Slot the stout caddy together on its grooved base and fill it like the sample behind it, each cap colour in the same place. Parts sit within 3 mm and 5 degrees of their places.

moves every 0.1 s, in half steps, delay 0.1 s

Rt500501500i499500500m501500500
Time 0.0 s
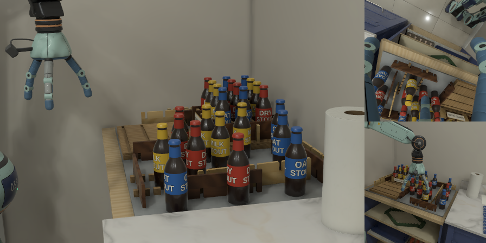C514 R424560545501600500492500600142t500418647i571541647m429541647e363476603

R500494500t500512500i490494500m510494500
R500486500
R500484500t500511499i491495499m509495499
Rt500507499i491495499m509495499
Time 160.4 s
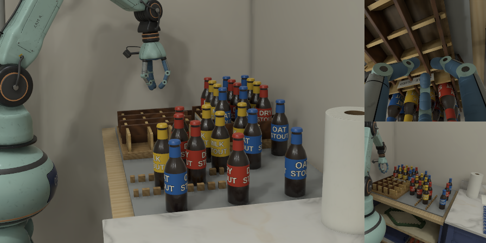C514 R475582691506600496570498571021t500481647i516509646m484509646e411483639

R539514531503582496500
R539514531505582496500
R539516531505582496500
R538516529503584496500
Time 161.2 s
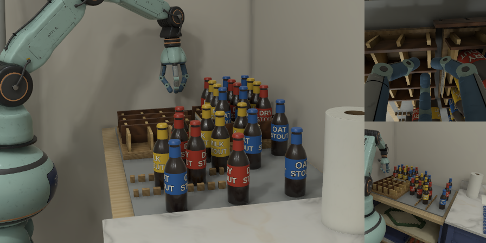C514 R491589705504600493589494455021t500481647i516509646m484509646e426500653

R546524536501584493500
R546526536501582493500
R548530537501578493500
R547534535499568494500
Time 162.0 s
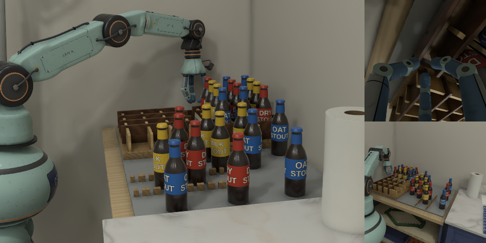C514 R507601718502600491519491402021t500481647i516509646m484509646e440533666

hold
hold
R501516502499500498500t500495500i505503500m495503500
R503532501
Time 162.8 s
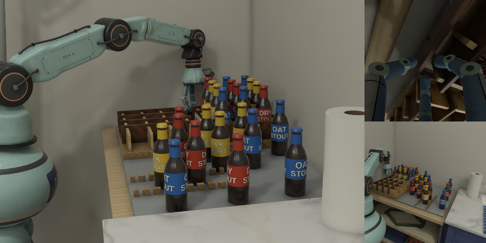C514 R508610718503600490519490402031t500476647i521512646m479512646e441536667

R500514500
R500506500
hold
hold
Rt500512500i490494500m510494500
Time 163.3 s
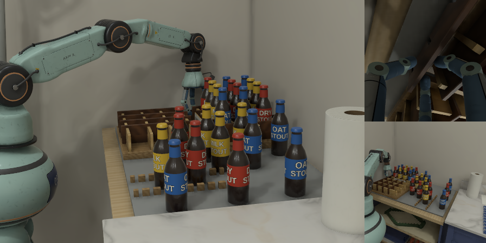C514 R508613718503600490518490402032t500476647i521512646m479512646e442537667

hold
Rt500509500i490494500m510494500
Rt500505500i495497500m505497500
Rt500506497i495497497m505497497
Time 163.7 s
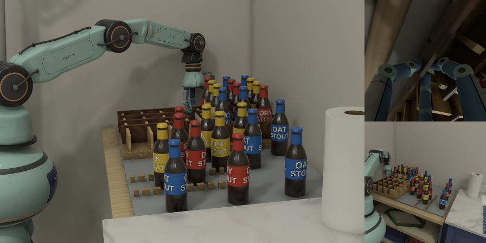C514 R508613718503600491518490402012t500486648i512507647m488507647e442537667

Rt500515492i485491490m515491490
R500492500t500519488i480487485m520487485
R500476500t500516491i487489490m513488490
R500456500i490489493m509488493
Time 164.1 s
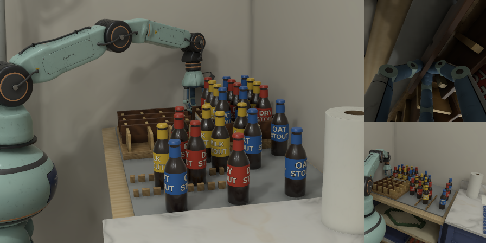C514 R508611718503600490518490402004t500488646i506507644m494507644e441537667

R498436501t500516491i489488491m510487492
R498428501t500517491
R500434500
R500456500i490487492m508487492
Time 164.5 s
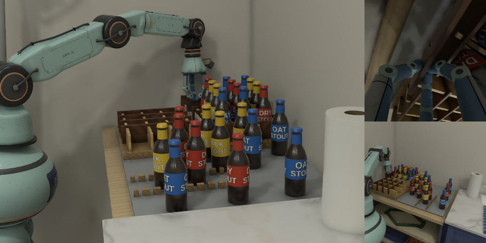C514 R508598718503600491518490402003t500488646i506506644m494506644e441533667

R500480500t500516491i491487492m507487493
R500496500i492488493
Ri493488493m506487494
Rt500516492i494489494m505488495
R500492500m504488495
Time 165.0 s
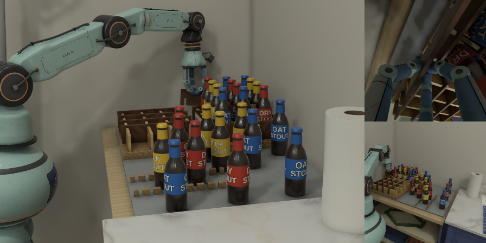C514 R508594718503600491518490402003t500487647i506506644m494506644e441534667

R500478500503498496500i495489495
R500458500506498493500i496489495m503488495
R497436499508500489500t500516492i497490496m502489496
R497416499508500489500t500515492i498490496m501489497
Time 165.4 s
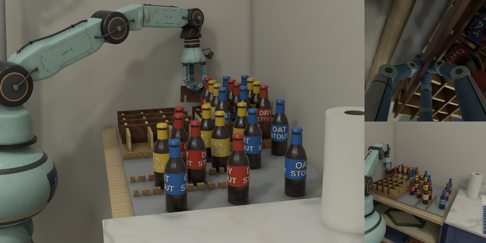C514 R508589718505600493518492402004t500487647i507505644m494506644e439528665

R496396497506498493500
R491388485503498496500i499490497m500490497
R480392463
R469404437499502503500i499491497
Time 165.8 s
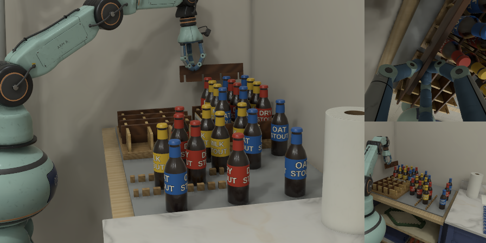C514 R507568717511599497519495402004t500487647i507505644m493505644e435517662

R458426418495502509500
R451450404496502511500m500491498
R447468397
R445480391503502501500
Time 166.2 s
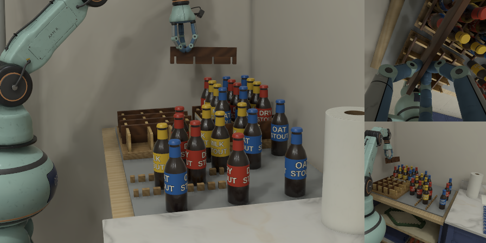C514 R498552700506600495518494402004t500487647i507505645m493506644e427498649

R444488389504502500500
R444494389505500497500
R442496390505500497500
R442496390505500497500
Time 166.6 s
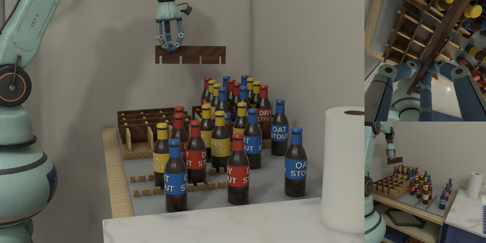C514 R487549676507600499517498402004t500487647i507505645m493506645e410480630

R445500391505502497500
R445508391505502497500
R443518392504500498500
R446536399504500498500
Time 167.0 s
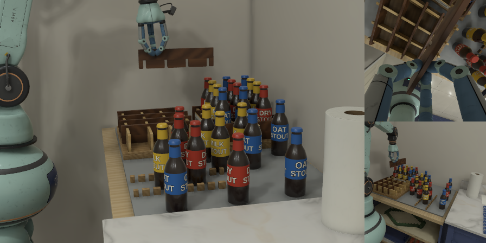C514 R475549652510599504516503401004t500487647i507505645m493506645e390471615

R454558411
R465582430502500499500
R480600456
R490608478
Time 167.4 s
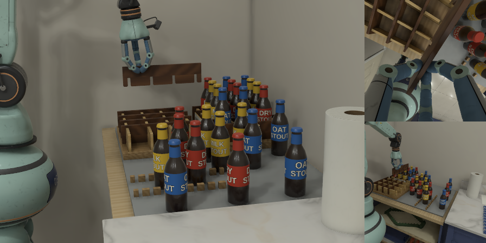C514 R465561633511599507517505402004t500487647i507505645m493506645e379470610

R497600493
R499580498
R500558500
R500534500
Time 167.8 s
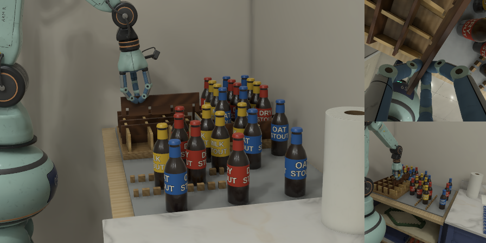C514 R464582630511599507517505402004t500487647i507505645m493506645e387471612

R500512500
hold
hold
R500512500502500499500
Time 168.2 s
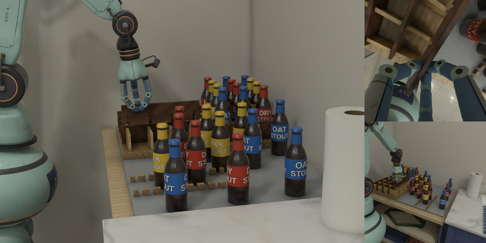C514 R464587630511599507517505401004t500487647i507505645m493506645e390471613

R501526497
R501530497502500499500
R501526497
R499524498502500499500
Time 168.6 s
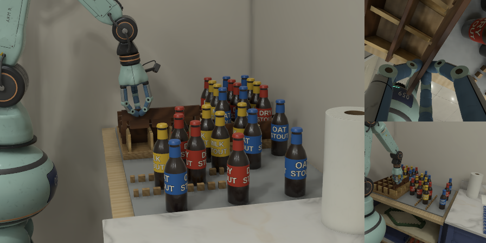C514 R464591629511599508517506402004t500487647i507505645m493506645e393472613

R499524498
R500526500
R500528500
R500526500
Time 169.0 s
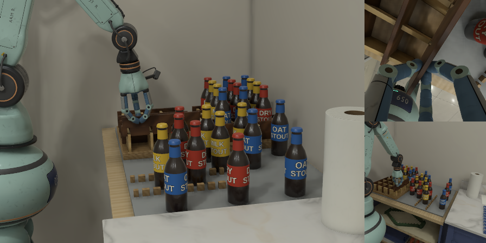C514 R464597629511599509517507402004t500487647i507505645m493506645e397473614

R500522500
R500526500
R500528500
R500528500
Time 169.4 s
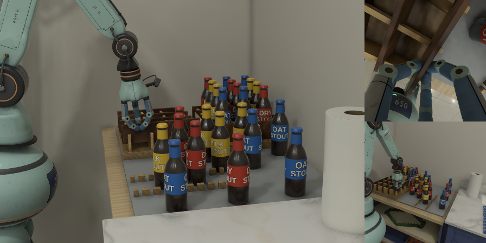C514 R464603629511599509517507402004t500487647i507505645m493506645e402474614

R500522500
R500512500
hold
hold
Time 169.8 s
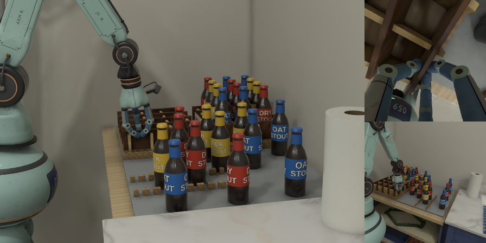C514 R464607629511599509517507402004t500487647i507505645m493506644e406476615

Rt500511494i498495498m500493498
Rt500504498i500498499m500498499
Rt500499500i501501500m499501500
Rt500497500i503501500m497502500
Rt500495500i505502500m495502500
Rt500493499i510504501m490504501
Ri509504502m488504503
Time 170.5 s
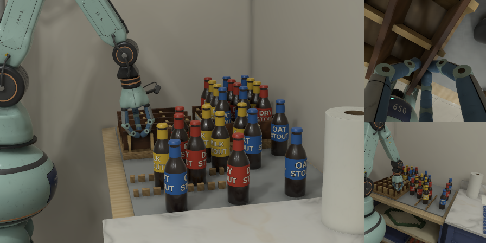C514 R464607629511599509517507402012t500482647i510507644m491508644e406476615

Rt500497500m487504503
Ri503501501m489503502
R498502501t500501500m490502502
Rm491501502
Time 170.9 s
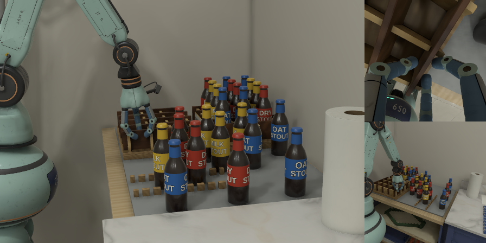C514 R464607629511599508517506402026t500478647i517510646m483512646e406476615

Rm492499502
Ri502500501
R498498501m496496501
R498484501
R503466501i502500501m497495501
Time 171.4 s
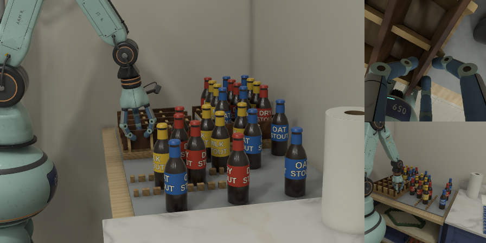C514 R464607629512599508517506402029t500479647i517511646m478514647e406476615

R525452502499500498500i501500500m499494500
R553446500496498497500i499500500m503498500
R588446499494496496500m506500499
R612450499492494493500i499500500m505501499
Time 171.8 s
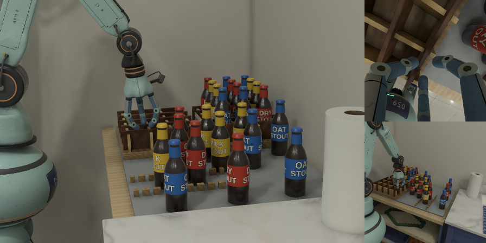C514 R470598629513599508518505402029t500479647i519510647m476509648e402474614

R622456501491492491500
R622460501489490490500
R624464502488490488500
R623466500487490486500
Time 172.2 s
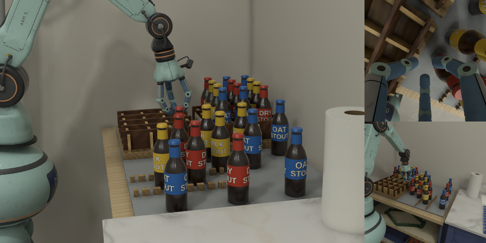C514 R495588629518598502524498403026t500479647i518510647m481510647e412479616

R625466499487490486500m501500500
R623466500487490486500
R626466501485490487500
R626466501485490487500
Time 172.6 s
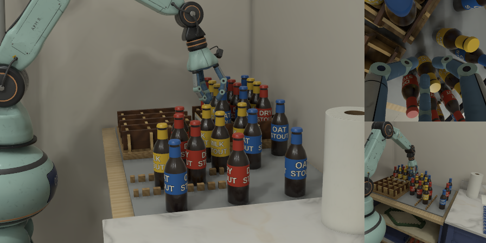C514 R522580629526596494530486406026t500479647i518510647m482510647e427487619

R626468501487492486500
R623472500488492488500
R615480500491492491500
R599490500494494492500
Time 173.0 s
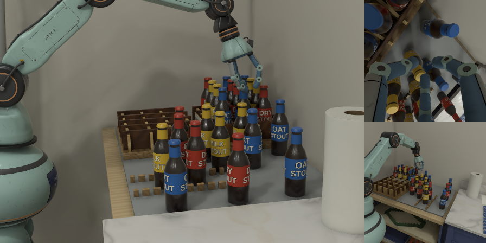C514 R550573629534593487534475410025t500479647i518510647m482510647e444503622

R572504498495498494500
R545518497
R522516499499498498500
hold
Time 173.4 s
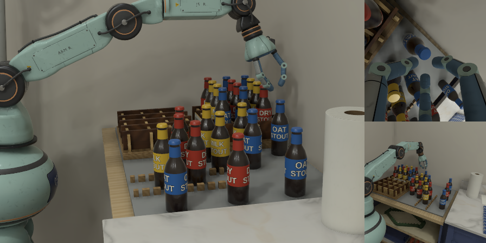C514 R566573629538591484535470411025t500479647i518510647m482510647e457525624

hold
hold
R504518498t500496500i504502500m496502500
R508536494t500489500i510506500m490506500
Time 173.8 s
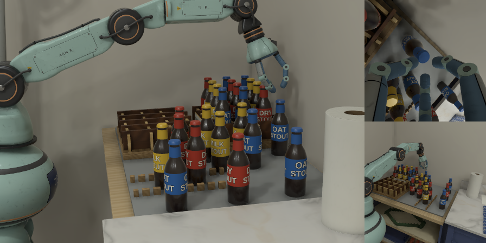C514 R567574629538591485536470412025t500479647i518510647m482510647e458527624

R512552492
R513558494
R511554495
R507542497
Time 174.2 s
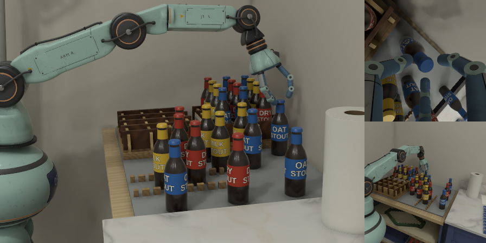C514 R569584628538591485536470412046t500469647i527516647m473515647e459531623

R504522500
R501508502
hold
hold
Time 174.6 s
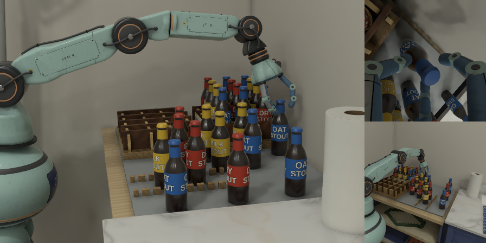C514 R570590627538591485536470412048t500468647i528516647m472516647e460533623

Rt500506500i494496500m506497500
Rt500512500i489493500m511494500
Rt500512500i489493500m511494500
Rt500512500i488493499m511493499
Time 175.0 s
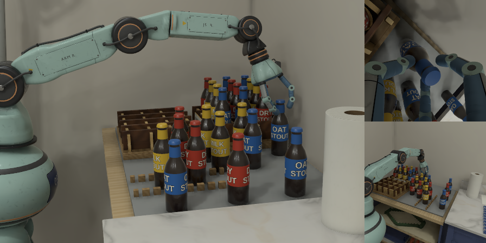C514 R570590627538591485536470412033t500476647i522512647m478513647e460533623

Rt500504498i494497497m506496497
Rt500513493i482490489m517490490
Rt500524485i470482476m530483477
Rt500530481i465479470m536480470
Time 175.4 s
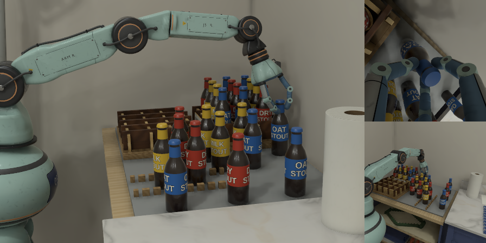C514 R570590627538591485536470412022t500480646i516509646m483509646e460533623

R500494500t500527483i468481473m533482473
R498482501t500521489i474485482m527485482
R495464503499502498500t500521488i474484482m528485481
R486442504499500498500t500525485i471483478m531483476
